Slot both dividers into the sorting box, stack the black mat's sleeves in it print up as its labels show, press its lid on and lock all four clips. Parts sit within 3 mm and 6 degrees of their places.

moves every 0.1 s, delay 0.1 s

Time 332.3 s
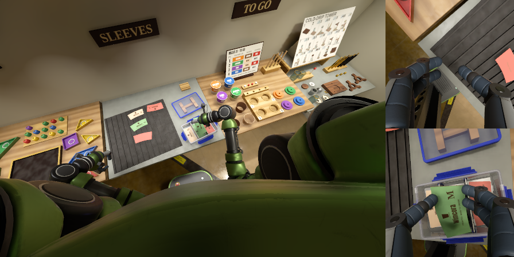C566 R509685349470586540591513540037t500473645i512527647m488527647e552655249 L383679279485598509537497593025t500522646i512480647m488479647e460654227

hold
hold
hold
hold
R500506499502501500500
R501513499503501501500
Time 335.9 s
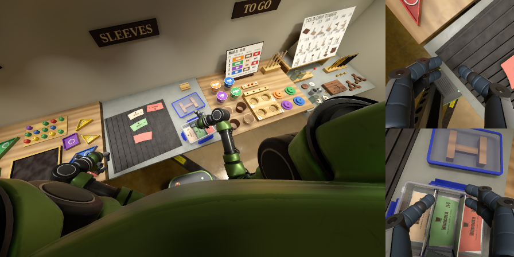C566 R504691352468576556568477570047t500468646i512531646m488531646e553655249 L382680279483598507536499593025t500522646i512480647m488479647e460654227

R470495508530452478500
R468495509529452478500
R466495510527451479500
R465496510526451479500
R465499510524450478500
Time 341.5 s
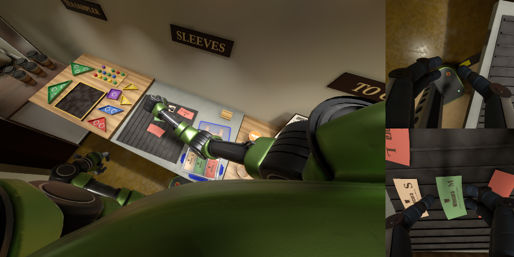C566 R452698365501600500471500404047t500468646i512531646m488531646e512640293 L382680278483598507536499593025t500522646i512480647m488479647e460654227

hold
hold
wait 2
R502510499
R503521499
R503530499
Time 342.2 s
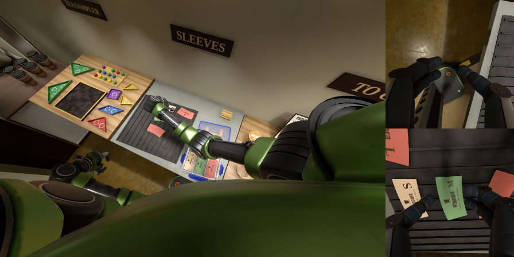C566 R452700365501600500471500404047t500468646i512531646m488531646e512640293 L382680278483598507536499593025t500522646i512480647m488479647e460654227

R502529499
R502522499
R501514499
R501506499
hold
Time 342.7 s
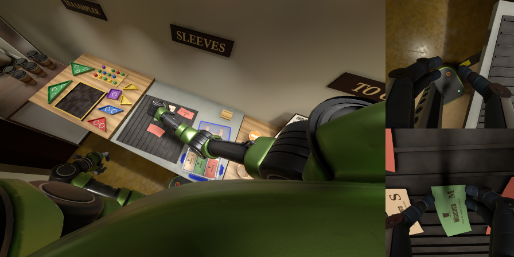C566 R452711365501600500471500404047t500468646i512531646m488531646e512640293 L382680278483598507536499593025t500522646i512480647m488479647e460654227

hold
Rt500504500i500496500m500496500
Rt500511500i500489500m500489500
Rt500504499i500498500m500498500
Rt500504499i500499500m500498500
Ri500500499m500499499
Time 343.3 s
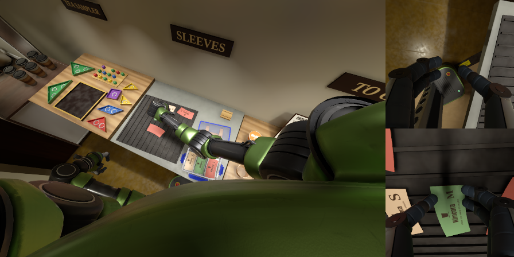C566 R452711365501600500471500404038t500472646i512526647m488527647e512640293 L382680278483598507536499593025t500522646i512480647m488479647e460654227

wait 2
R501497499
R501494499
R501487499
R502483498501499500500
R509480488505494499500
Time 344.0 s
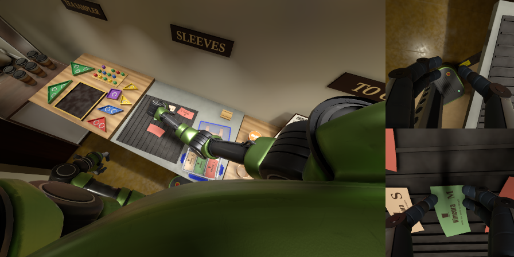C566 R452708365501600500471500404038t500472645i512527646m488527646e512640293 L382680278483598507536499593025t500522646i512480647m488479647e461654227

R519479475509489497500
R530477461513485496500
R538475453514483495500
R544476447513482494500
R546478446511482493500
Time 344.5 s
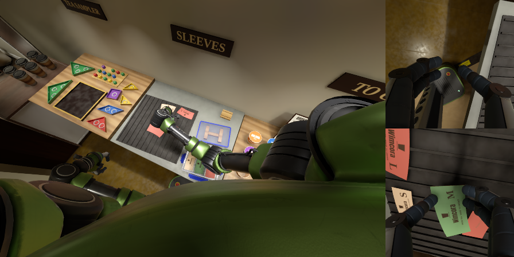C566 R465697350504598518493518402038t500472645i512527646m488527646e532652273 L382679278483598507536499593025t500522646i512480647m488479647e460654227

R546480445509482492500
R545481445508482492500
R545483444507480491500
R545484443506479490500
R544485442505476489500
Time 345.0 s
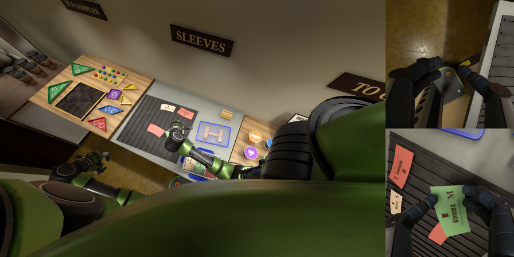C566 R483690328508595531520529407038t500472645i512527646m488527646e555655258 L382680279483598507536499593025t500522646i512480647m488479647e460654227

R544485442504473488500
R543487442504468487500
R543489442503464486500
R543494445502461485500
R543499451501461484500
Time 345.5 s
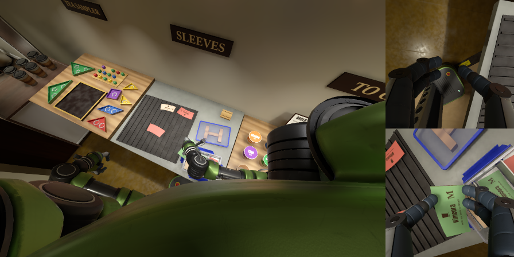C566 R502684303509590542565527429038t500473645i512527646m488527646e589647252 L382679279483598507536499593025t500522646i512480647m488479647e460654228

R538503463501466485500
R531504475501473487500
R519504486500484492500
R509502494
hold
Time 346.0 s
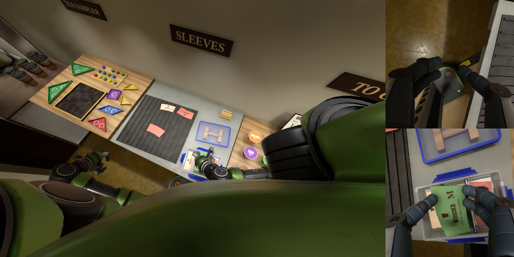C566 R515685290506588547592513463038t500473645i512527646m488527646e612632266 L382679278483598507536499593025t500522646i512480647m488479647e459654227

hold
hold
hold
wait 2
R499501499
hold
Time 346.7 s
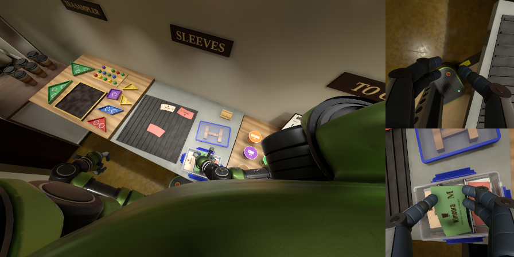C566 R516685290507588547592513463038t500473645i512527646m488527646e613631267 L382679279483598507536499593025t500522646i512480647m488479647e460654227

hold
hold
R500506498501499499500
R499513497502499499500
R499522497
R500527498502500500500
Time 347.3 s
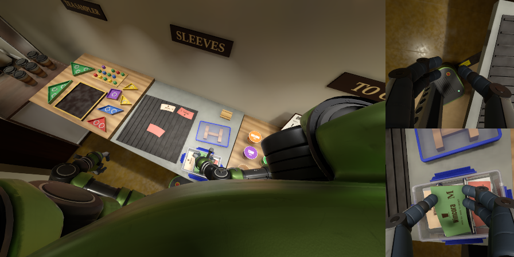C566 R515687290507588548593512464038t500473645i512527646m488527646e613632269 L382679279483598507536499593025t500522646i512480647m488479647e460654228

R500528499
R500525499
R500519499
R500514499
Rt500501500i500500501m500499500
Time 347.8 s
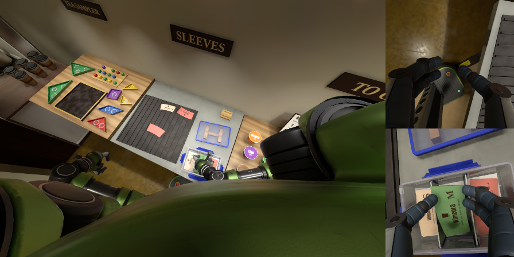C566 R515698290507587549593513464038t500473645i512527646m488527646e610634271 L382679279483598507536499593025t500522646i512480647m488479647e460654227

Rt500498500i500502500m500501500
Rt500497500i500503500m500502500
Rt500497500
Rt500498500m500502500
hold
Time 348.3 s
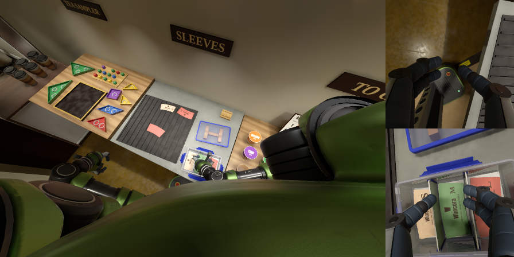C566 R515700290507587549593513465042t500470645i512529646m488529646e610634271 L382679279483598507536499593025t500522646i512480647m488479647e460654227

hold
R500494500
R500487500
R500478499
R498474501500502500500t500501500
R487480513501513504500t500500501
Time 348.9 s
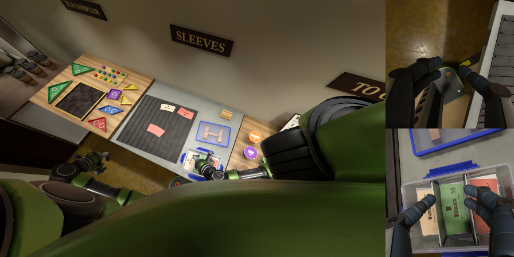C566 R515695290507587549593513464044t500469645i512530646m488530646e611633271 L382679279483598507536499593025t500522646i512480647m488479647e460654227

R475489529501527508500t500500501
R465495546502538511500t500499500
R461496558502543513500t500500499
R460496566502542513500
R461496571502539513500
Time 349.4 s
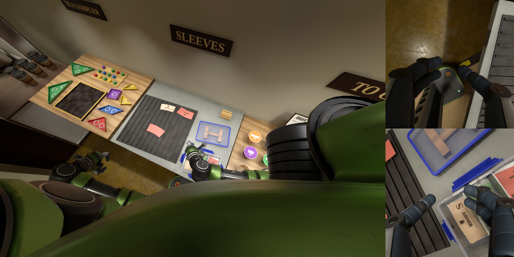C566 R501691310518588544559526423043t500469645i512530646m488530646e586649252 L382679279483598507536499593025t500522646i512480647m488479647e460654228

R463498573501534512500
R465499572500530512500
R465501571498526512500
R465503571497523511500
R464505571496520511500
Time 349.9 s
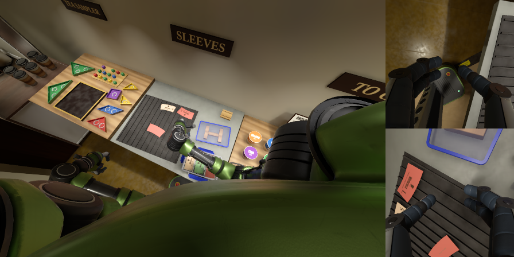C566 R487691338520592534517531406043t500469645i512530646m488530646e556655257 L382679278483598507536499593025t500522646i512480647m488479647e460654227

R463507570495518511500
R463508569493517511500
R463510568491517511500
R464511566489516512500
R466512562487516512500
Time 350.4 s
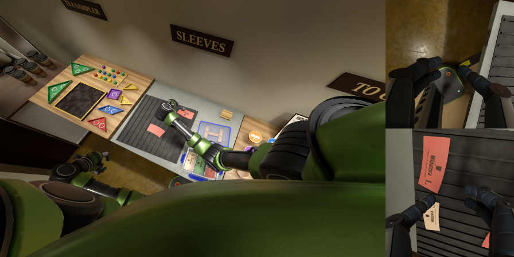C566 R471695369513598518485520403043t500469645i512530646m488530646e527650281 L382680278483598507536499593025t500522646i512480647m488479647e460654227

R473509552487515511500
R480506539489513509500
R489503522493508506500
hold
hold
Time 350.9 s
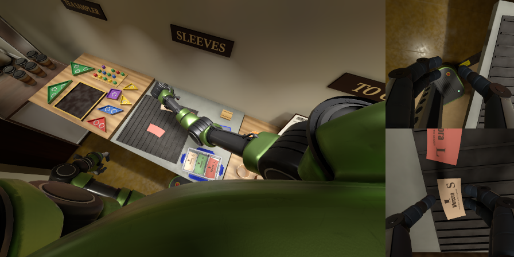C566 R461698387502600500465501406043t500469645i512530646m488530646e511632305 L382680278483598507536499593025t500522646i512480647m488479647e461654227

hold
hold
hold
hold
R501499500
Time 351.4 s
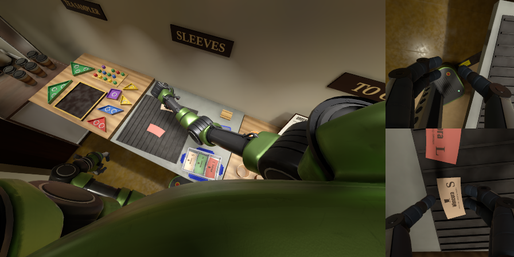C566 R460698388501600500465500406043t500469645i512530646m488530646e510632306 L382680278483598507536499593025t500522646i512480647m488479647e461654227

R502498499
hold
R502499499
hold
hold
hold
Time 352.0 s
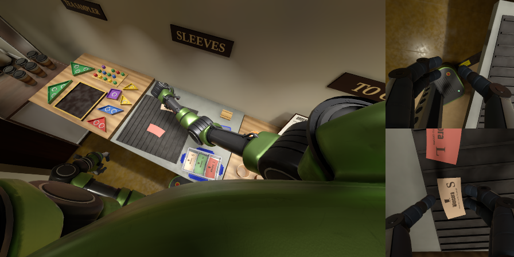C566 R460698388501600500465500406043t500469645i512530646m488530646e510632306 L382680278483598507536499593025t500522646i512480647m488479647e460654227

R501510499
R501521499
R501530499
R501530499
R500522499
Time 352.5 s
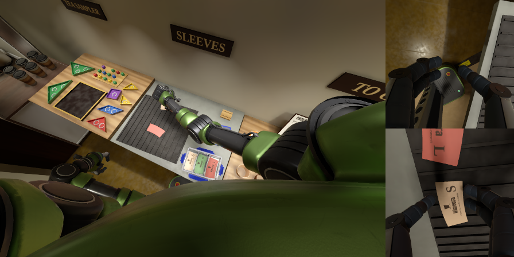C566 R460706388501600500465500406043t500469645i512530646m488530646e509631307 L382680278483598507536499593025t500522646i512480647m488479647e460654227

R501514499
R501506499
hold
hold
Rt500503500i500496500m500496500
Rt500511500i500489500m500489500
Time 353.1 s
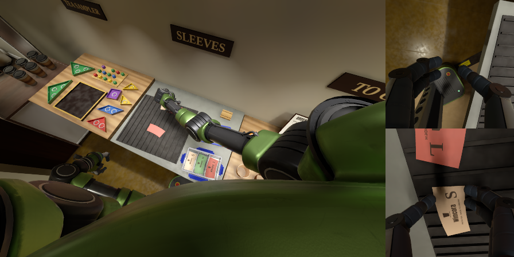C566 R460711388501600500465501406043t500469645i512530646m488530646e508629309 L382680278483598507536499593025t500522646i512480647m488479647e461654227

Rt500502500i500499500m500498500
R501500499t500504499i500498499m500497499
Rt500504499i500498499m500497499
hold
Ri500498500
Rm500497500
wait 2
R501497499
R501494499
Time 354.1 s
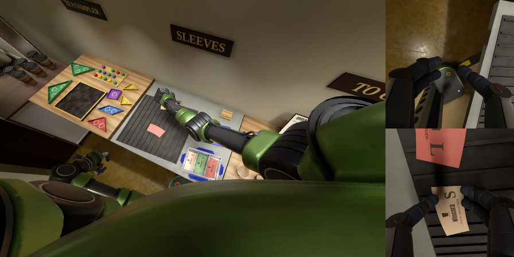C566 R460711388501600500465500406034t500474645i512524646m488525646e508628309 L382680278483598507536499593025t500522646i512480647m488479647e460654227

R501488499
R501483497501499500500
R503480487504494498500
R507479473508489495500
R515478455510484493500
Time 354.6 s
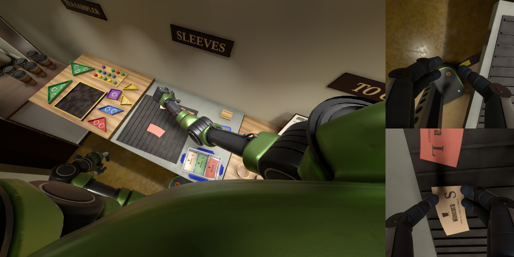C566 R461705385502600503469503405034t500474645i512525646m488525647e510632306 L382680278483598507536499593025t500522646i512480647m488479647e461654227

R522476442511481491500
R527477434510481490500
R529478431509481490500
R529480431507481491500
R529482431506480491500
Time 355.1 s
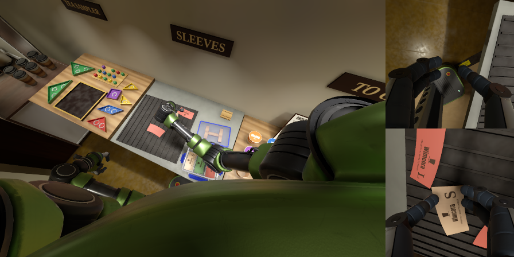C566 R470695360512597521498521402034t500474645i512525646m488525647e528650280 L382679278483598507536499593025t500522646i512480647m488479647e460654227

R529483431505478491500
R529484430505476490500
R528484430504474489500
R527485429504471489500
R526487429504467488500
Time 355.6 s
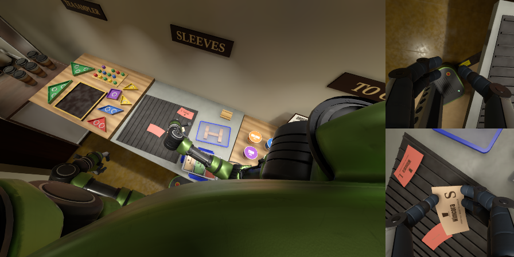C566 R483687330516593534535527410034t500474645i512525646m488525647e553655259 L382680279483598507536499593025t500522646i512480647m488479647e460654227

R526489429504463488500
R527493432503460486500
R528497437503459486500
R526502449503464487500
R523504463502472489500
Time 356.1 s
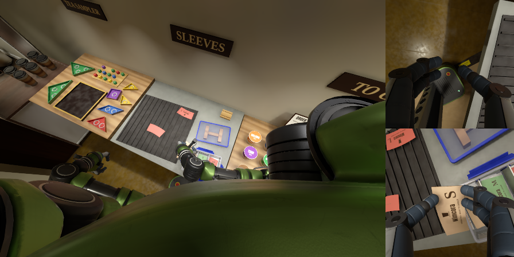C566 R494683301510587548583520447034t500474645i512525646m488525647e585649255 L382679279483598507536499593025t500522646i512480647m488479647e460654228

R515504479501483493500
R507503490500492496500
hold
hold
hold
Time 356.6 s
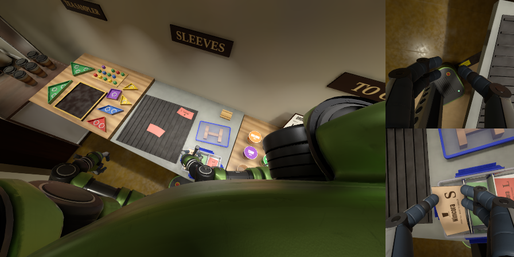C566 R499685294507586551593513465034t500474645i512525646m488525647e597643261 L382679279483598507536499593025t500522646i512480647m488479647e460654227

hold
hold
R500506499
R500514499
R500523499
R500528499
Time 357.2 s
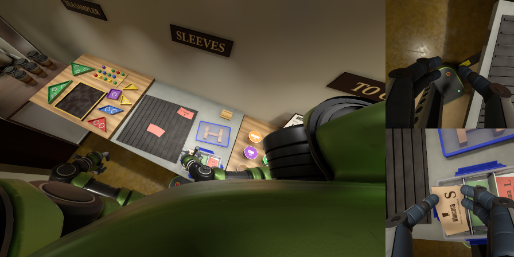C566 R499689294508586551593513465034t500474645i512525646m488525647e597643261 L382679279483598507536499593025t500522646i512480647m488479647e460654227

R500528499
R500525500
R500519500
R500514499
Rt500502500i500499500m500499500
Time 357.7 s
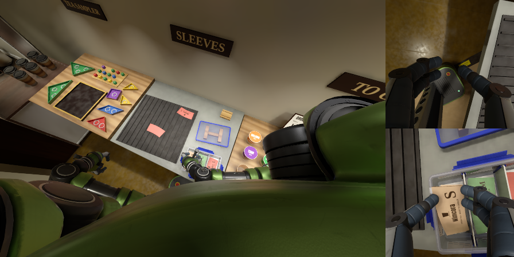C566 R499699294508586551593513465034t500474645i512525646m488525647e597644261 L382679279483598507536499593025t500522646i512480647m488479647e460654227

R500503499t500499500i500501500m500501500
Rt500497500i500503500m500502500
Rt500496500m500503500
Rm500502500
Rt500499500
